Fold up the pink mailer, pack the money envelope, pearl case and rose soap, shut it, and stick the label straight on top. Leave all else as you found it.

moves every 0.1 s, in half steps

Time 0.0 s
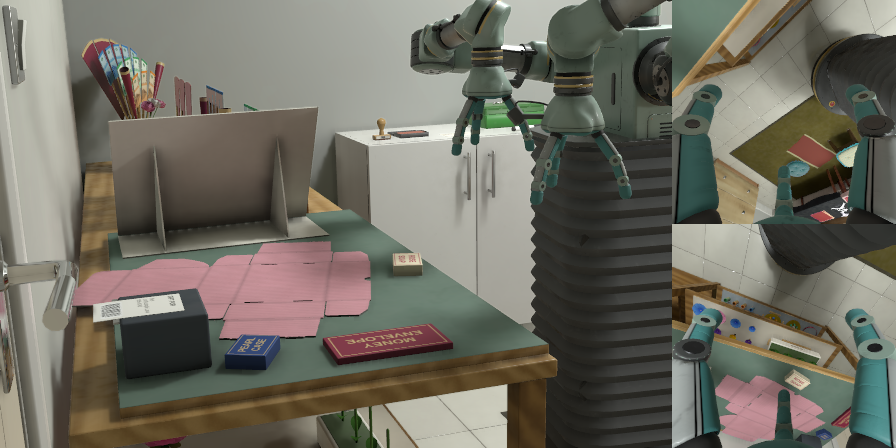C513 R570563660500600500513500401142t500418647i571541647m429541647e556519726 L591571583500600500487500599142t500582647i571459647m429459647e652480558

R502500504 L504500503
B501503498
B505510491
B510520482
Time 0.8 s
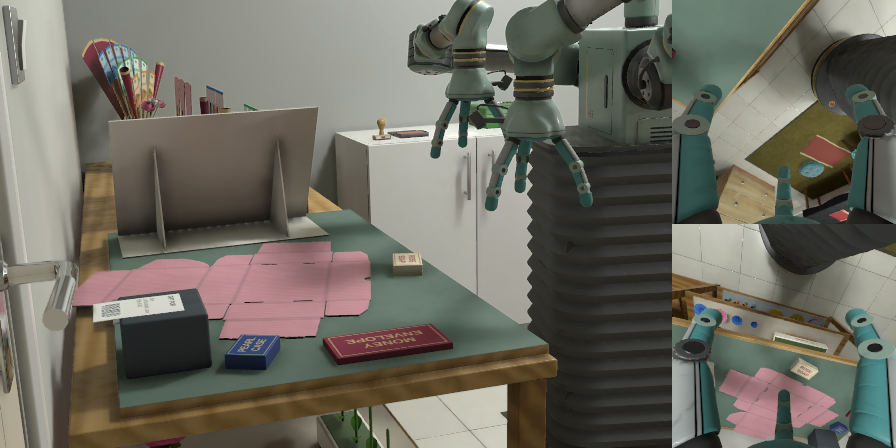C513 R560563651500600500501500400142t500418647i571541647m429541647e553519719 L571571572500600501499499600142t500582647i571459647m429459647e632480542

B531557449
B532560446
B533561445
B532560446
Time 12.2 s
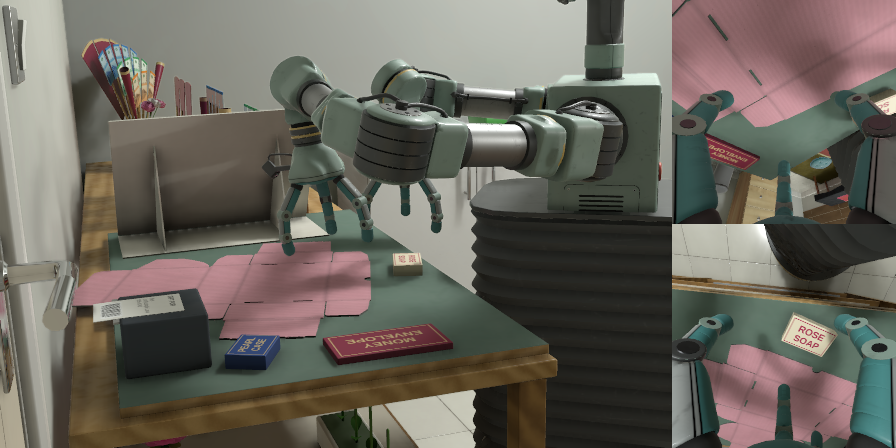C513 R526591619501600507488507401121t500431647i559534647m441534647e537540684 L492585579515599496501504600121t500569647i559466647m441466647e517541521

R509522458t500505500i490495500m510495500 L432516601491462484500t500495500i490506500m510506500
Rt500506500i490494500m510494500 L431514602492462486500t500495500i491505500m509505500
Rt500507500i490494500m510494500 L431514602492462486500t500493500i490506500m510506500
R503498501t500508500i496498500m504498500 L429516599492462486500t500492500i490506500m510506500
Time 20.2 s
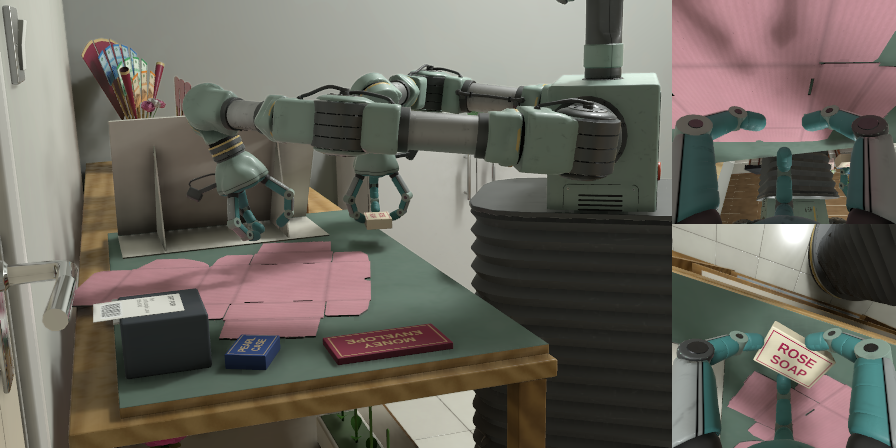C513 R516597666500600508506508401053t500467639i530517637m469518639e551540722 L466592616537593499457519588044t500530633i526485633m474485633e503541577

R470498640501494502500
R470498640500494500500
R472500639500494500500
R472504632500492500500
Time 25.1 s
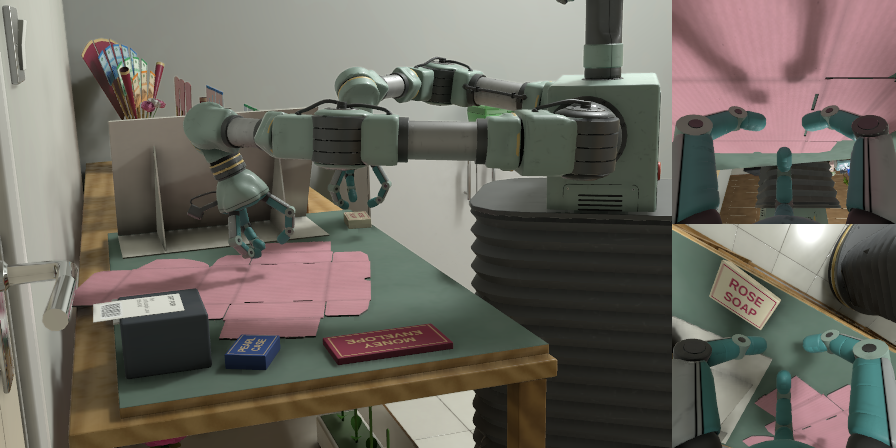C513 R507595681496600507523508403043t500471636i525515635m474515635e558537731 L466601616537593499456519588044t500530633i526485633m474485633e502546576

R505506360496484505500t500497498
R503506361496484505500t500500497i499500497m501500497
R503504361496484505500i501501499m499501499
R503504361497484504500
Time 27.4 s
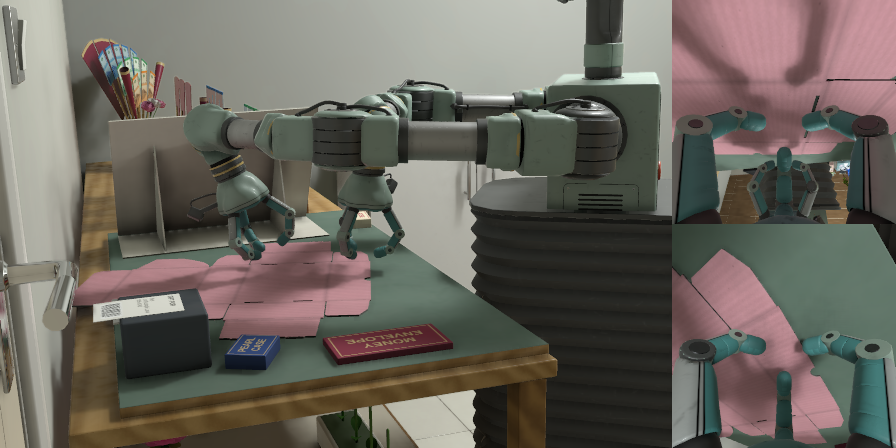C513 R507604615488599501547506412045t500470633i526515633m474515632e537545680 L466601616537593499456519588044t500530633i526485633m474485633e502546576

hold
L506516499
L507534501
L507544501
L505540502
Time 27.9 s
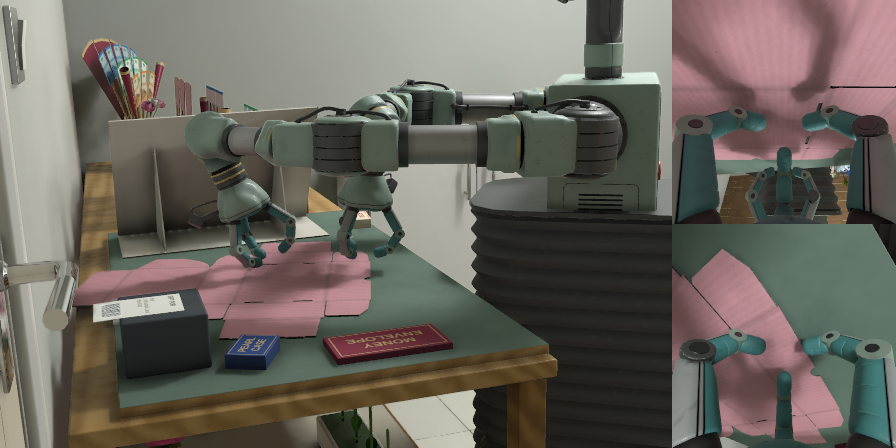C513 R507604615488599501547506412045t500470633i526515633m474515632e537545680 L466605616537593499456519588044t500530633i526485633m474485633e502549576

L504532500
L504526500
L504518500
R503498501 L506518499t500501501
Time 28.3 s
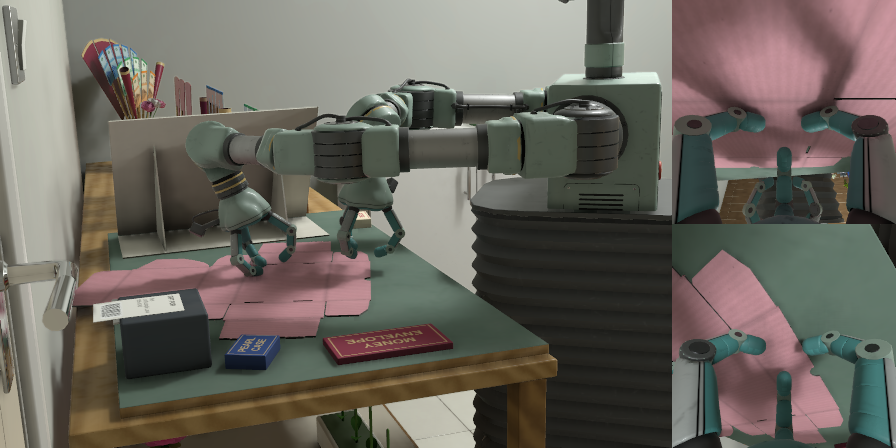C513 R507604615488599501547506412045t500470633i526515633m474515632e537545680 L466609616537593499456518588043t500529631i526484631m474485633e502551576

hold
L505516497t500502502
Lt500503502i501502502
Lt500503503i501502503
R500508500 L505518497t500504503
R497528499 L506522494
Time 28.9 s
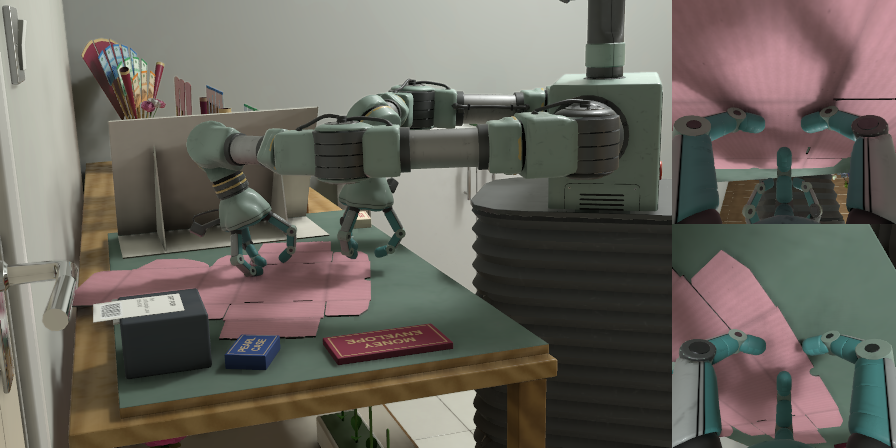C513 R507604615488599501547506412045t500470633i526515633m474515632e537546680 L466609616536593499456518588043t500529631i525484631m474485633e502551575

R496538497 L506524494t500504504i502502504e501524506
R496534500 Li502503504
R494522501 L507526496t500505504
R487508501 Lt500505504
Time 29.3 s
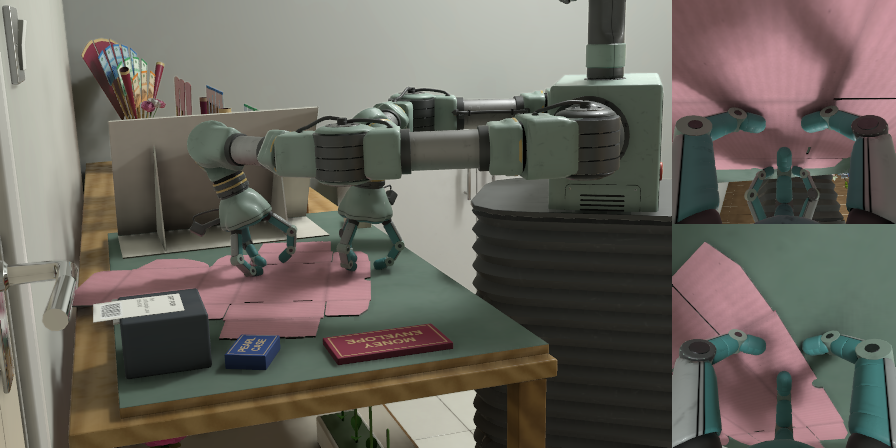C513 R506610614488599501547506412045t500470633i526515633m474515632e536550680 L466609616535594500456517588043t500529631i525484631m474485633e502552575

R480502502 L507526496i503503504
R478500501
R480498502500500509500i499499500 Lt500505505
R488494502500500525500 L507526496
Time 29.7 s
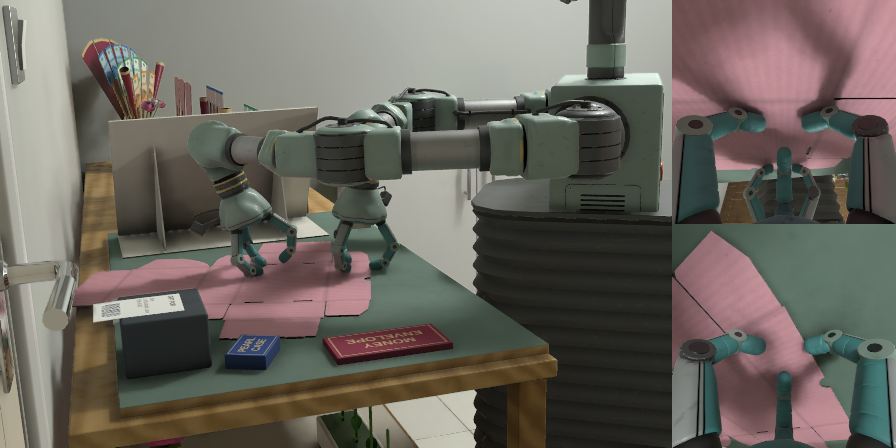C513 R504610614488599501547506412046t500470633i529516633m474515632e536550679 L466609616535594499456517588043t500529632i525485632m474485633e502552575

R492490502501500538500 Li504503505
R496488502501500547500i495497500 Lt500506505
R499486503500500550500
R501484502501500552500i492496499
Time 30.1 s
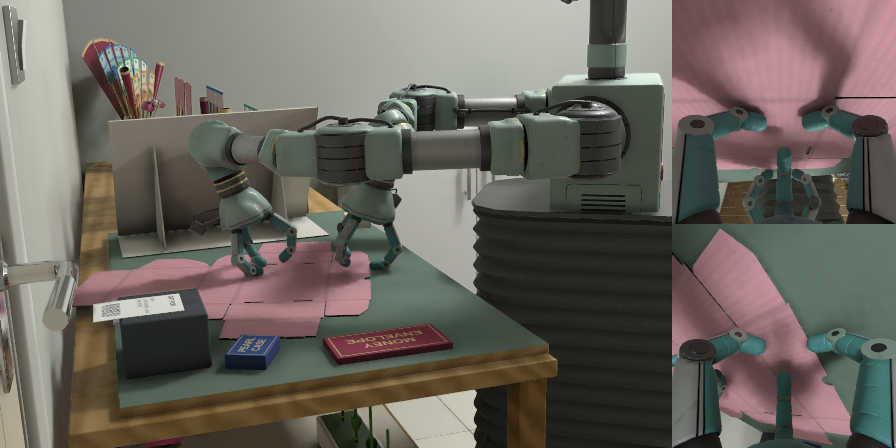C513 R503607614466594501545517412048t500470633i531518633m474515632e537548682 L466608616535594500456517588043t500530633i525486633m474485633e502552575

R501482502500500550500i492495499e503462505 Li505501504
R503480501500500550500i491495498e503448494
R501480502501500543500i489494498e504444491
R498480501500500532500i488493497e505450488
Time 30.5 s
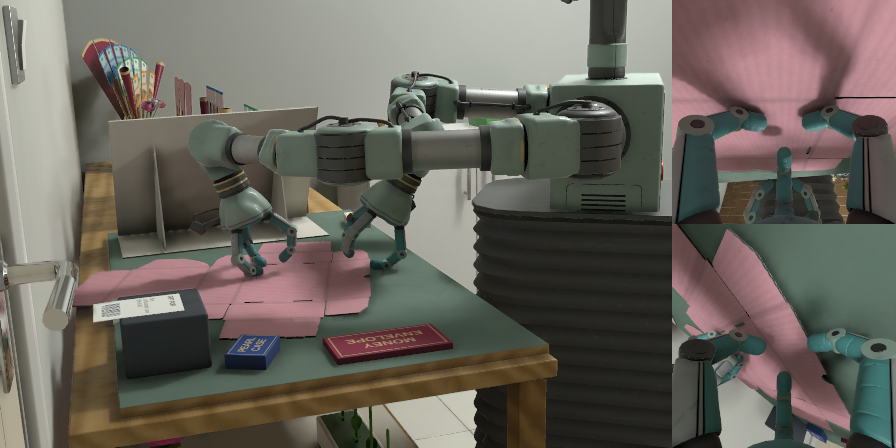C513 R504604614443582502539529412048t500470633i531518634m474515632e537541681 L466608616535594500456517588043t500530633i525486633m474485633e502552575

R492478502500500521500i488493496e505462488
R485474502i487492496e504470495 Li506501504
R479472503i486492495
R471472502499502503500i485492495 Li506500504
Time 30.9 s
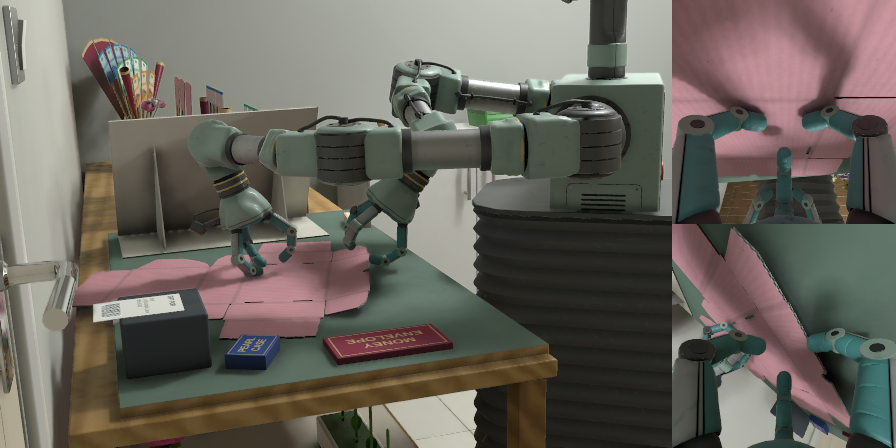C513 R504601614437578502537532413048t500470633i531518634m474515632e538535680 L466608616535594500456517588043t500530633i525486633m474485633e502552575

R461474503499502494500i484491494
R447474504499502482500
R434472504500502475500i485492496 Lt500506504i507500503
R425474505499500478500i489494500
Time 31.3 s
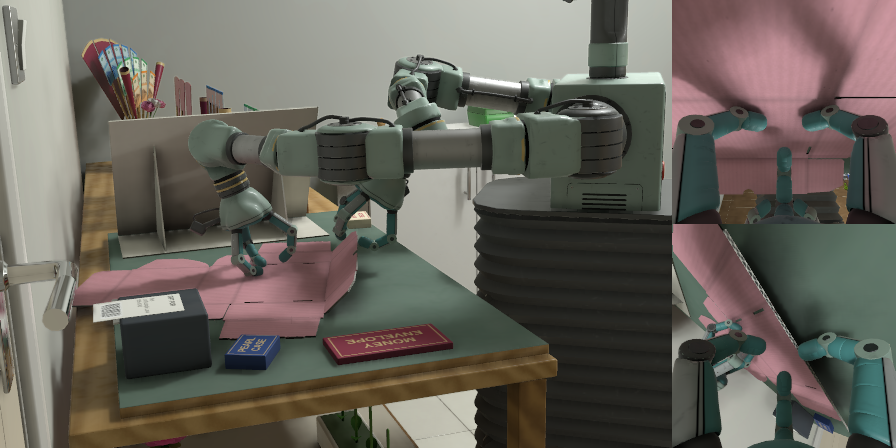C513 R500596614444583502539528412039t500470633i519511625m474515632e538533681 L466608616535594500455517588044t500530633i525486633m474485633e502552575

R424480503498500483500i496498504 Li507499504
R427490504498500488500i501501507
R429500503499500487500i506504509
R431514504500500484500i510506510
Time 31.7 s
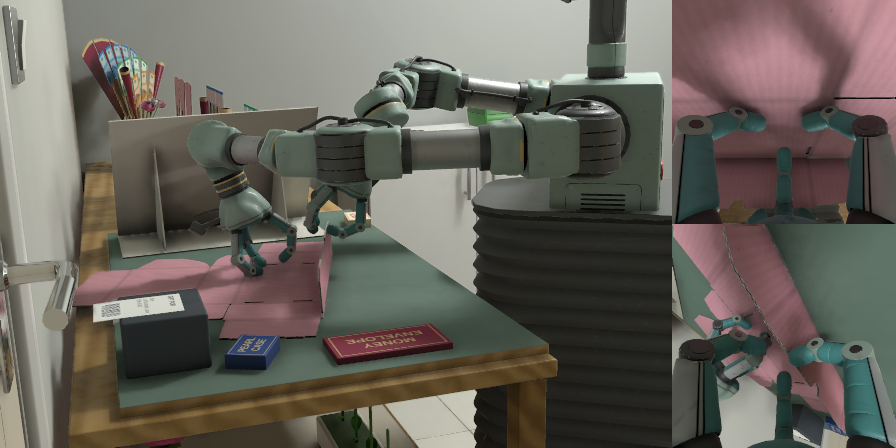C513 R489593615451587501541524412034t500470633i512507625m474515632e538534680 L466608616535594500455517588043t500530632i525485632m474485633e502552575

R435528502500500479500i513508510
R440540503498500476500i516509510 Li508500504
R451542502498500480500i512507506 Lt500507505
R467544502i509505503
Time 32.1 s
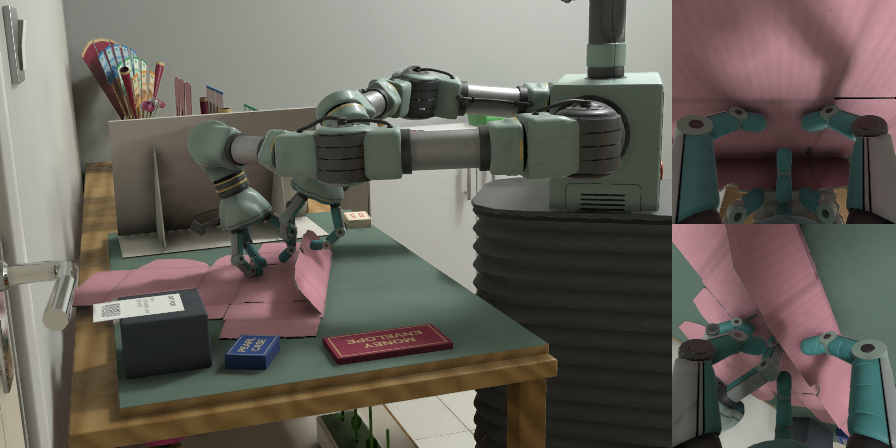C513 R478598615464593501544518412044t500470633i526515634m474515632e537539674 L466608616535594500455517588043t500529632i525485632m474485633e502552575

R482538501500500496500
hold
Lt500507505i509499505
hold
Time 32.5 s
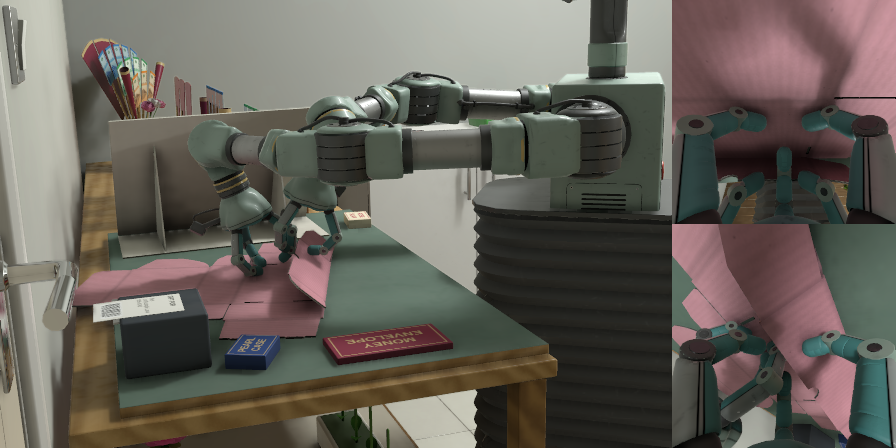C513 R477601615467594501544516412044t500470633i526515630m474515632e537541671 L466608616535594500455517588043t500530632i526485632m474485633e502552575

Ri506504507 Lm500499500
Ri506505508 Lt500508505
hold
Ri507505509 Lm499499500
Li509498505
Ri507505510
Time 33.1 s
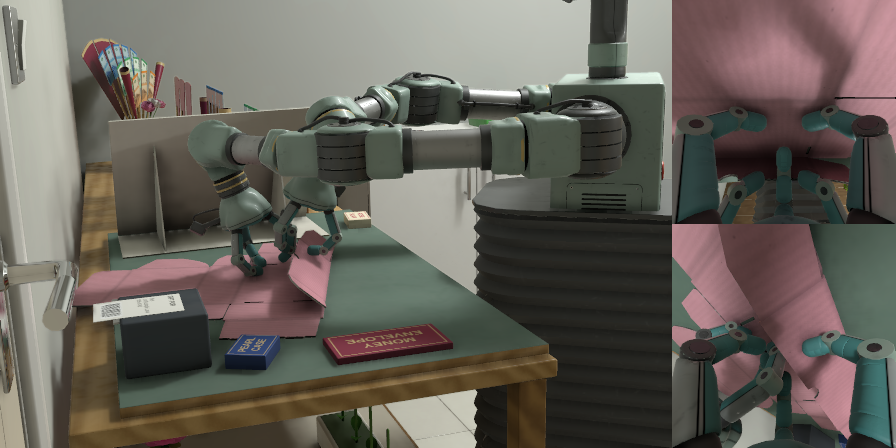C513 R477601615467594501545516412044t500470633i526515630m474515632e537542671 L466608616535594500455517588043t500530632i526486632m475485632e502552575

Lm499499501
Ri508506510 Li510498505
Ri508506510 Lm498499501
hold
Ri509507510
Ri509507510 Li510497505
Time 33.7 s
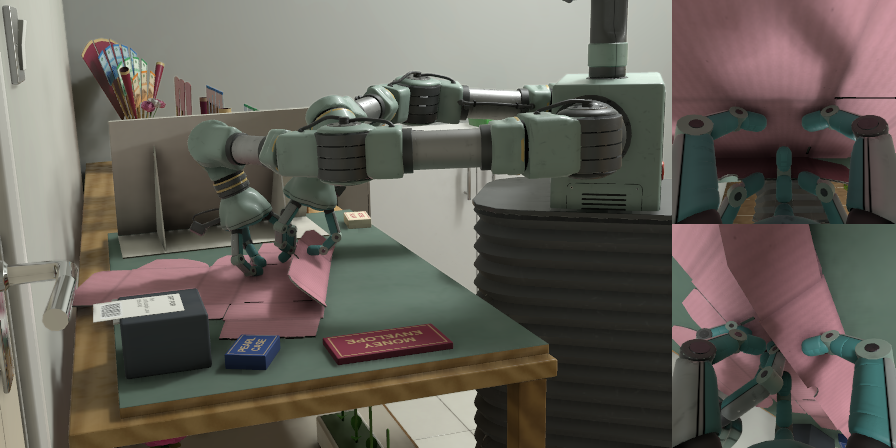C513 R477600615467594501545516412044t500470633i526515631m474515632e537541671 L466608616535594500455517588043t500530632i526486632m475485633e502552575

hold
Lm497498500
Li511497506m497498501
hold
Ri509508510 Lt500509505
hold
hold
Li511496506
Ri510508509
Lm496498501
Li512496506
Lm496497501
R492522502i510508509
Ri510509509 Lt500509506
Li512495506
hold
Ri511509509
hold
Li513495506
hold
Lt500510505m495498501
hold
Ri511509509
hold
hold
Lm495497501
Ri512509509
Li514494505
Lt500510505
hold
hold
Li514494506
Lt500511505
hold
Li515494506
hold
hold
Li515493506m495497502
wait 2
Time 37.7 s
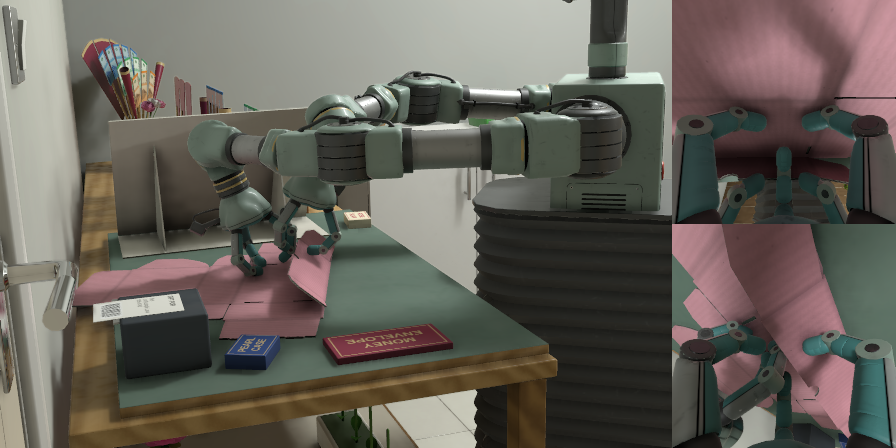C513 R477600615467594501545516412045t500470633i526515632m474515632e537541671 L466608616535594500455517588043t500530632i526485632m474485633e502552576

R505500502502500508500
R522478502501500513500
R544464501501500522500 Li516493506
R561462498499500528500i506504504 Lm499500500
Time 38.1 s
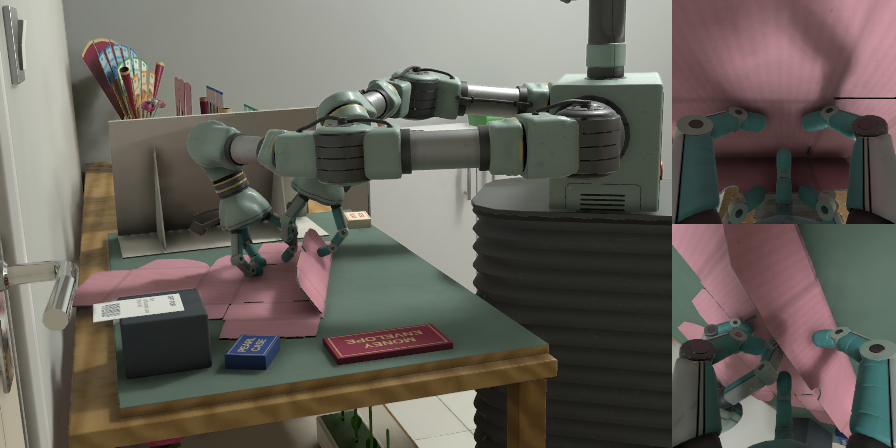C513 R481597615460592501543520412053t500470633i537523640m474515632e537539675 L466608616536593500455517588047t500530632i526485632m470483634e502552575

R561476498494500515500i500499500 Lm503502498
R550498500488498495500i496497498 L507522496
R538516502481498474500i491493494 L507490496m503502499
R533528502480498463500t500499501i491493493 L507460496
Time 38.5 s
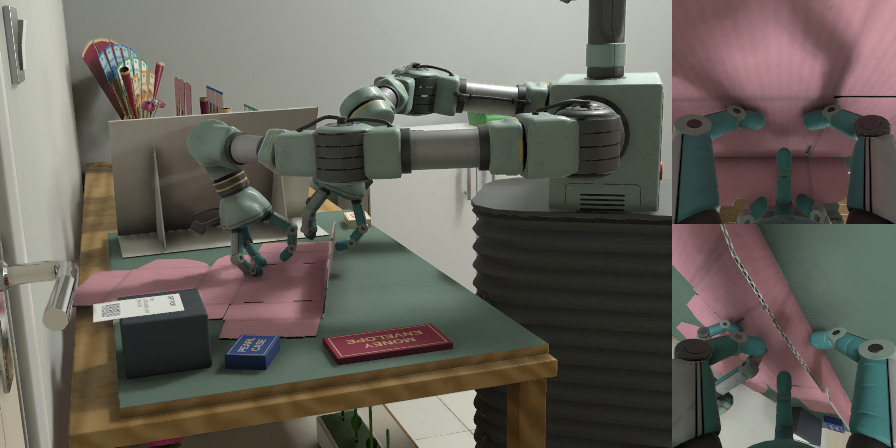C513 R489596615463593495544513411049t500470633i531519637m474515632e538537682 L466608616536593499456518588051t500535635i530483634m473485633e502552575

R532536500480498456500i493495495 L507456496t500506503i507497503
R531538499485496456500i496498497 L507464496t500493496i490505495m504502498
R527528499492496468500 Lt500486493i479510490m509505496
Rt500501499 Lt500494497i494502497m500499500
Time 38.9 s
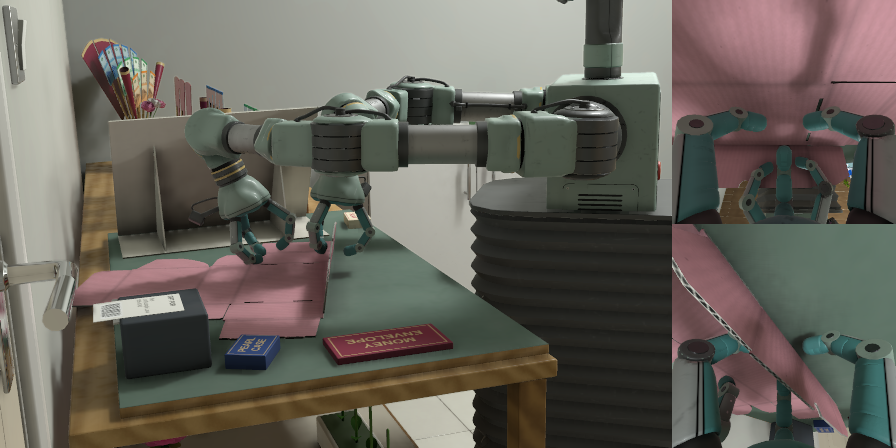C513 R494602614484598487547495412045t500469634i526515633m474515632e537544684 L466603615537593499456519588037t500529632i523487631m479488630e502548574

L505496502t500499499i499500500m501500500
Lt500502502i504498502m495497502
Li502499501
Lt500500501
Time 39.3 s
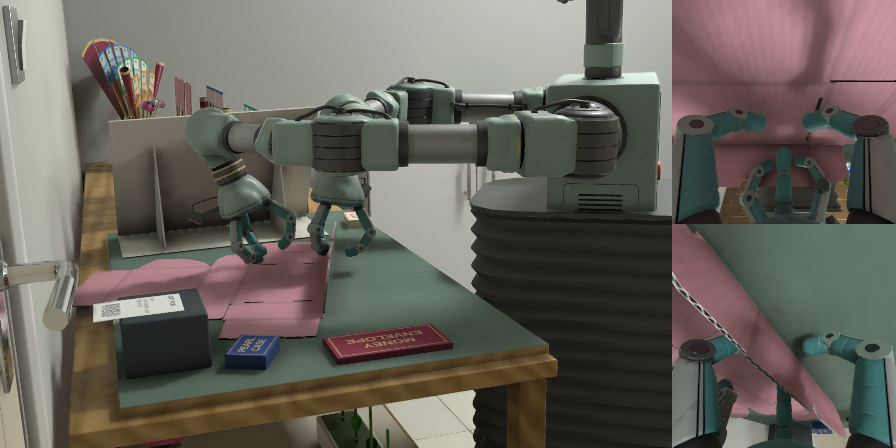C513 R494603614485598487547495412045t500470633i526515633m474515632e537544684 L466602615537593499456519588044t500530633i526485632m474485632e502548574

R503498501500500500500 L504498500t500500499
Rt500509501i494496503m506497503 Lt500500499
Rt500510501
Rm506497502
Ri494497502m505497502
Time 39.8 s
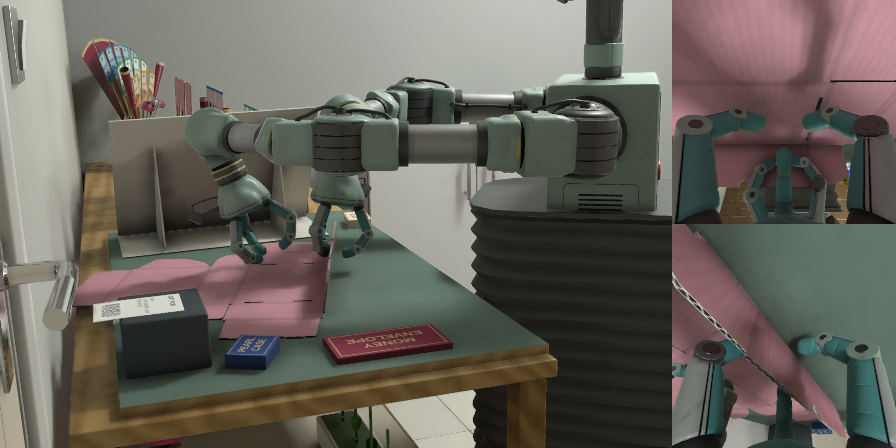C513 R494603614486598487547495412031t500479634i521512636m479513635e537544683 L466603615537593499456519588044t500530632i526485633m474485632e502548574

Ri494497502m503498503
R503498501t500500501i494497502m501499503
Ri494496501m498500503
Rt500499501i494496501m497501503
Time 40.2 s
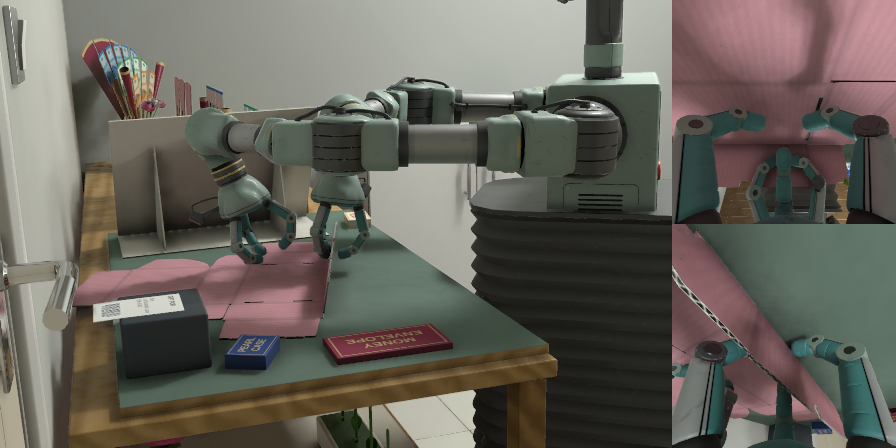C513 R494603614486598487547495412024t500480635i515509638m481511639e537544683 L466603615537593499456519588044t500530632i526485633m474485632e502548574

Rt500499501i494496501m497502503
Ri494496501m497502504
Rt500500501i493496499m497502503
Rt500500501i492495497m497502503
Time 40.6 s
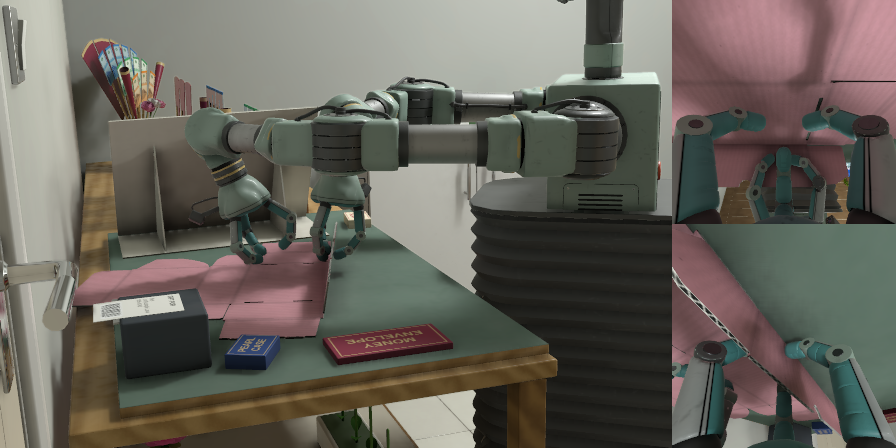C513 R494603614486598487547495412022t500479636i508504639m477513643e537544683 L466603615537593499456519588044t500530632i526485633m474485632e502548574

Rt500499501i491495496m496502503
Rt500499502i491495496m496502503
Rt500498503i491496495
Rt500497505i491496495
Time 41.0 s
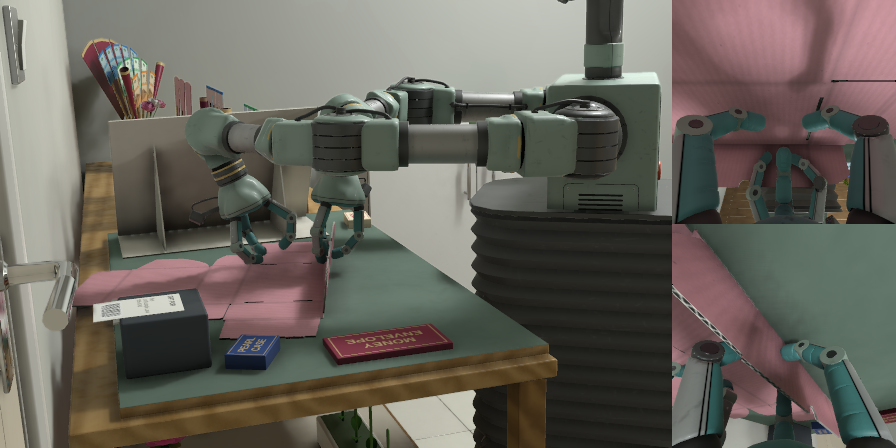C513 R494603614486598487547495412023t500478638i504502639m472516646e537544683 L466603615537593499456519588044t500530632i526485633m474485632e502548574

Rt500496506
Rt500495506
Rt500494506
R513498502500502500500t500492505 L515498506499504498500
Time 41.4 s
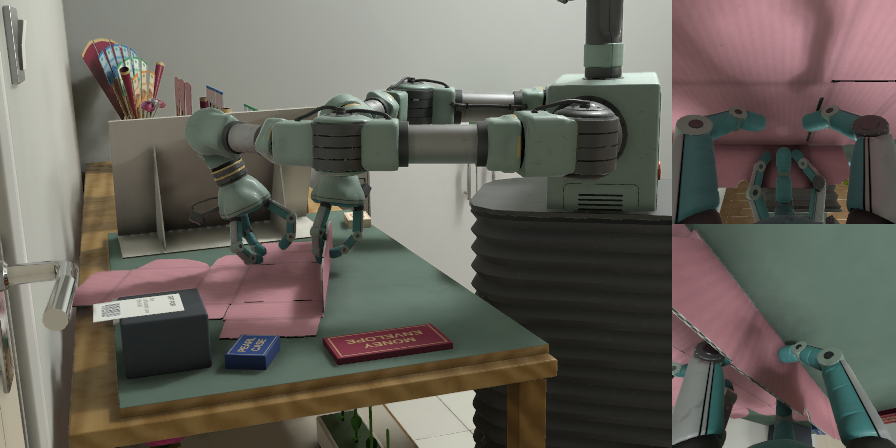C513 R494603614486598487547495412025t500471646i501500638m472516647e537544683 L466603615537593499456519588044t500530632i526485633m474485632e502548574

R534498504500506500500 L531498515499508498500
R553498505500510500500t500499498i495498496 L546496525500512496500
R565496505500512500500t500502496i494497496m501501500 L556496531500514496500
R569496505500512500500t500502496i493497496m502501500 L560496533500516496500
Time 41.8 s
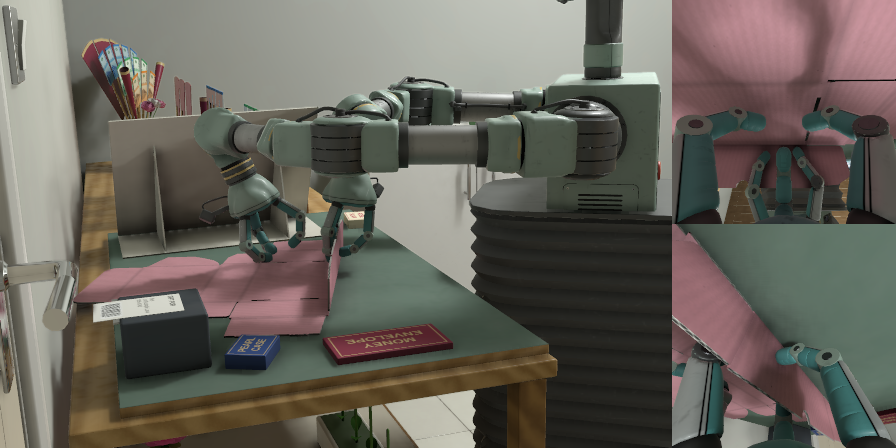C513 R500603615485598487543495410030t500466646i498499636m471516647e537544687 L472603618539592497461520590044t500530632i526485633m474485632e502548573

R567496506500512500500t500504496m502502500 L561496532500516496500
R569498505499512498500t500506497m503502499 L559496532499516494500
R567498506499512498500t500508499m504503499 L559496532499516494500
R569498505500512500500 L560496533499516494500e499516519
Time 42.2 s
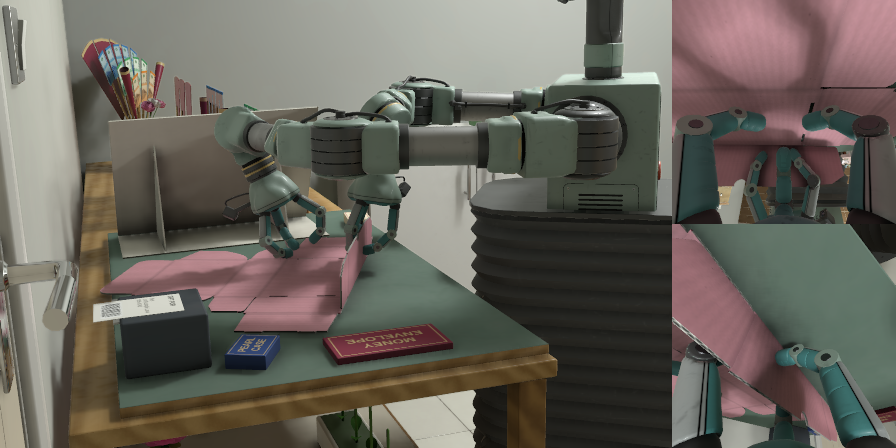C513 R511603615484598488537495407030t500468644i497500636m471516647e538544690 L481602623541591492471521593044t500530632i526485633m474485632e502549573

R569496505502512499500 L560496533500516496500e499516519
R566496504502512499500 L559498532500514496500
R566496504501512497500 L559498532500514496500
R566498504500512500500 L548496526500512496500
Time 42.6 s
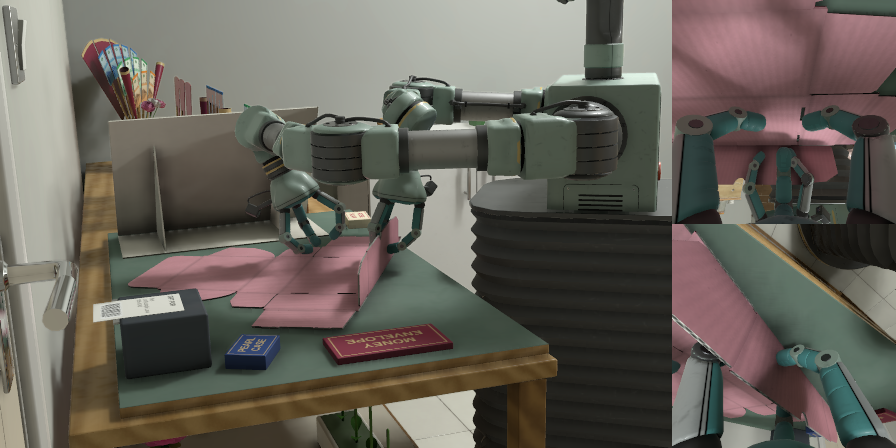C513 R522603616483598490531495405029t500469645i497500636m471517647e538544691 L490602628543590488479522595044t500530632i526485633m474485632e502551575

R567498506500512500500 L530496518
R569498505500512500500 L516496507499504498500
R569498505499512498500 L506498503
R557498503
